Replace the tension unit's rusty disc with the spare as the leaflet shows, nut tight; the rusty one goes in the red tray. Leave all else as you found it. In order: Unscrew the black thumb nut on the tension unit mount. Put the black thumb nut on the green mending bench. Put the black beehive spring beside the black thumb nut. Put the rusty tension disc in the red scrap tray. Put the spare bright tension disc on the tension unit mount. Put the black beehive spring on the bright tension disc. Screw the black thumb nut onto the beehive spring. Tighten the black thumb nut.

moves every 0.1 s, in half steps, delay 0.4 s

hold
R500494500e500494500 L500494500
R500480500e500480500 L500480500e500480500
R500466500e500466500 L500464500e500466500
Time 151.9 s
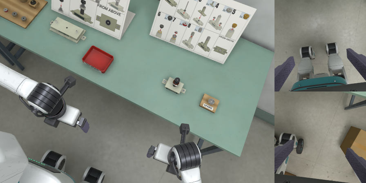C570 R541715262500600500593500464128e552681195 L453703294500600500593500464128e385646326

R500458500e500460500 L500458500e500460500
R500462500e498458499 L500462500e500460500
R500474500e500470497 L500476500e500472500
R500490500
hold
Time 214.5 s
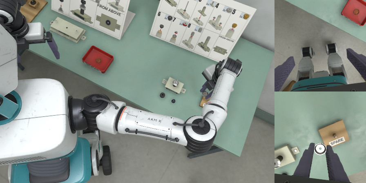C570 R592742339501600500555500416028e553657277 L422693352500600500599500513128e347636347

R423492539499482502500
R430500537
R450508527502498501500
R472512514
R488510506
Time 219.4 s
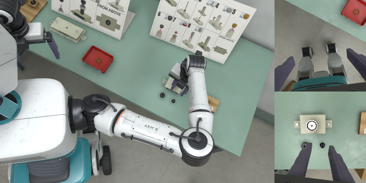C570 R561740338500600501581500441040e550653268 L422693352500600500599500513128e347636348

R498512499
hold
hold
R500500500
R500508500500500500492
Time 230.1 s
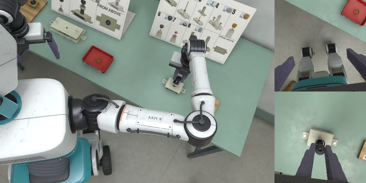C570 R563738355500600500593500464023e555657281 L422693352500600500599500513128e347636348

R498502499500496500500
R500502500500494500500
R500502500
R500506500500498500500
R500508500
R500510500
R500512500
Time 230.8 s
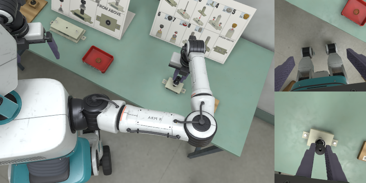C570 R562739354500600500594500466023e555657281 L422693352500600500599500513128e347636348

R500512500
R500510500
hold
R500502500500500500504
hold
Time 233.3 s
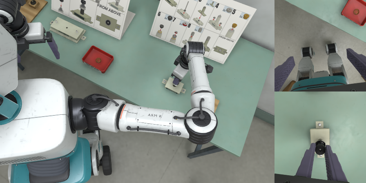C570 R563742355500600499424500436023e554655283 L422693352500600500599500513128e347636347

R500500500500610500500
R500500500500610500500
R500500500500610500500
R500500500500608500500
R500500500500608500500e499494502
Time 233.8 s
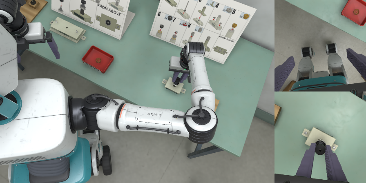C570 R563742355500600500406500533023e554653283 L422693352500600500599500513128e347636348

R500500500500610500500
R500500500500610500500
R500500500500610500500
R500500500500610500500e498492503
R500500500500610500500
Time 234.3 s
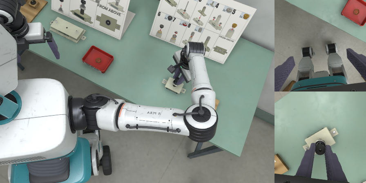C570 R563742355499600500480500598023e553650284 L422693352500600500599500513128e347636348

R500500500500608500500
R500500500500608500500e498490503
R500500500500604500510
R500500500500566500507
hold
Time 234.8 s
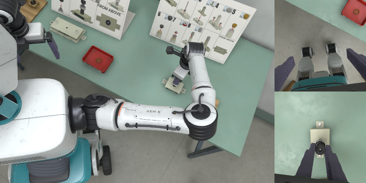C570 R563742355500600500567500574023e553648285 L422693352500600500599500513128e347636348

hold
R500500500500492500500
R500500500500454500500
R500500500500412500500
R500500500500394500500e505516494
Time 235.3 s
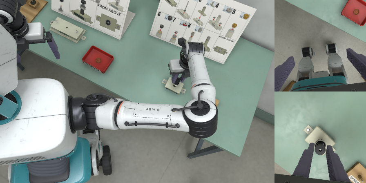C570 R563742355500600500599500513033e552646286 L422693352500600500599500513128e347636348

R500500500498392499500
R500500500500390500500
R500500497500390500500
R501500498500392500500e502512497
R500500500498390499500
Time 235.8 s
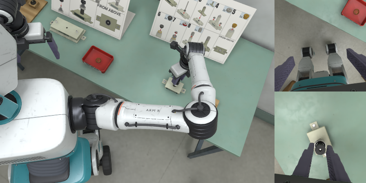C570 R563742355500600500571500570030e553648285 L422693352500600500599500513128e347636348

R499500502500390500500
R499500502500390500500e504514495
R500500500500392500500
R500500500500392500500
R500500500500390500500
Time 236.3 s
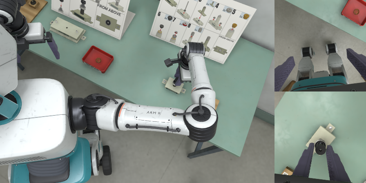C570 R563742354500600500486500599030e553650284 L422693352500600500599500513128e347636348

R500500500500390500500e502512497
R500500500500390500500
R500500500500390500500
R500500500498392499500
R500500500498392499500e502512497
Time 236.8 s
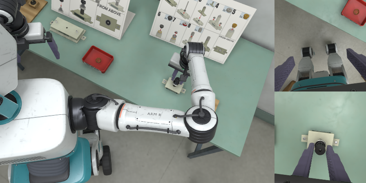C570 R562742355500600500407500538030e554652283 L422693352500600500599500513128e347636348

R500500500500390500500
R501500498499390502500
R500500500499392502500
R499500502500392500500
R500500500500390500500e501508498
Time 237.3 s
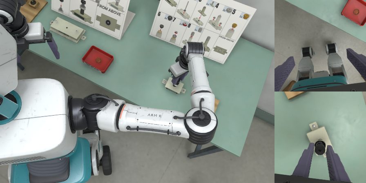C570 R562742355501600500420500440030e554655282 L421693352500600500599500513128e347636348

R501500498500390500500
R502500501500390500500
R500500500498390499500
R500500500498392499500e502512497
R500500500500400500500
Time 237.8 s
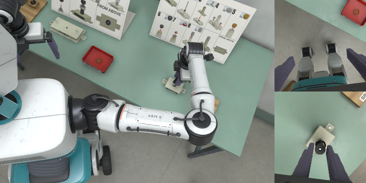C570 R562742354500600500511500401030e555656282 L422693352500600500599500513128e347636348

R500500500500436500500
hold
hold
R500500500500500500489
hold
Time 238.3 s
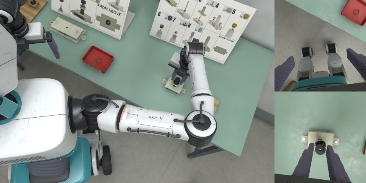C570 R563742355500600500590500457030e555658281 L422693352500600500599500513128e347636348

hold
hold
hold
hold
R500500500500500500494
hold
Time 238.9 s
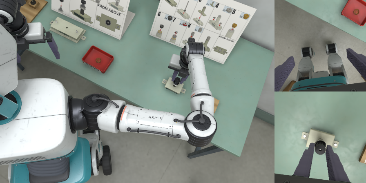C570 R562742354500600500594500467024e555658281 L422693352500600500599500513128e347636348

hold
R500500500500546500500
R500500500500592500500
R500500500500608500500
R500500500500610500500e500500500
R500500500500610500500
R500500500500610500500
R501500498501610498500
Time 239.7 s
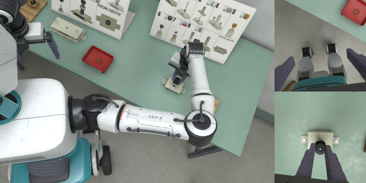C570 R562742354500600500578500437023e555657282 L422693352500600500599500513128e347636348

R501500498501610498500
R501500498500610500500e500500500
R501500498500610500500
R501500498500610500500
R501500498500610500500
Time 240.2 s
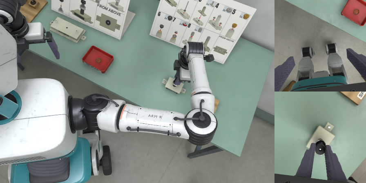C570 R562742355500600500485500401023e555656282 L422693352500600500599500513128e347636348

R501500498500610500500
R500500497500610500500e498496499
R500500497500610500500
R500500497500608500500
R500500497500608500500
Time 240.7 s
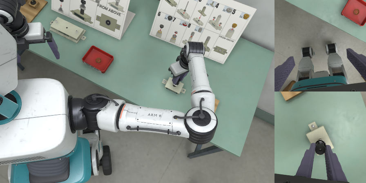C570 R563742355500600500404500473023e554654283 L422693352500600500599500513128e347636348

R500500497500610500500e498494499
R498500499500610500500
R498498499500610500500
R498498499500610500500
R498498499500610500500e498494499
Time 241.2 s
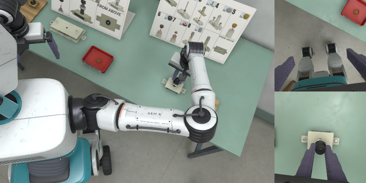C570 R563742355500600500421500561023e554652284 L422693352500600500599500513128e347636347

R498498499500610500500
R498498499500608500500
R498498499500608500500
R498498499500610500500e498492503
R498498499501610498500
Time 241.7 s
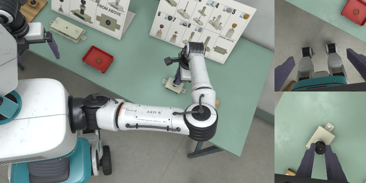C570 R563743355500600500523500597023e553650284 L422693352500600500599500513128e347636348

R500498500501602498510
R500498500500564500508
hold
R500498500500504500500
hold
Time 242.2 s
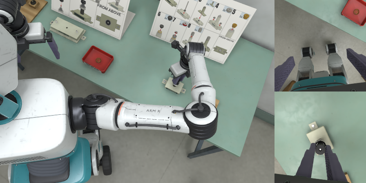C570 R563743354500600500595500530023e552646286 L422693352500600500599500513128e347636348

hold
hold
hold
R500500500500492500500
R500500500500454500500
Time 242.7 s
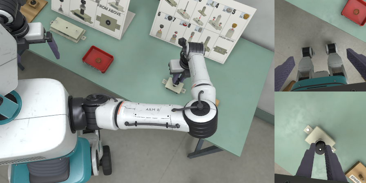C570 R563743354500600500599500511023e552646286 L422693352500600500599500513128e347636348

R500500500500412500500e504514495
R500502500500394500500
R500502500500390500500
R498500499498390499500
R500500500498390499500e504512495
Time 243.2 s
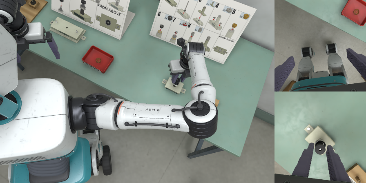C570 R563742354500600500594500535031e552647285 L422693352500600500599500513128e347636348

R500500500500390500500
R500500500500392500500
R500500500500392500500e502510497
R500500500500390500500
R500500500500390500500
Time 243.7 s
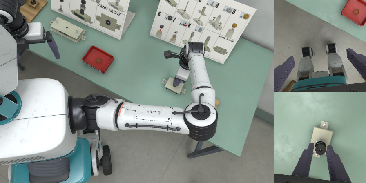C570 R563742354500600500528500596031e553649284 L421693352500600500599500513128e347636348

R500500500500390500500e502512497
R500500500500390500500
R500500500500392500500
R500500500498392499500
R500500500500390500500e503512500
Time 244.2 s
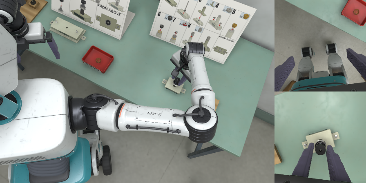C570 R563742354500600500424500565031e554652283 L422693352500600500599500513128e347636348

R500500500499390502500
R500500500500390500500
R500500500500390500500
R500500500500392500500e501508498
R500500500498392499500
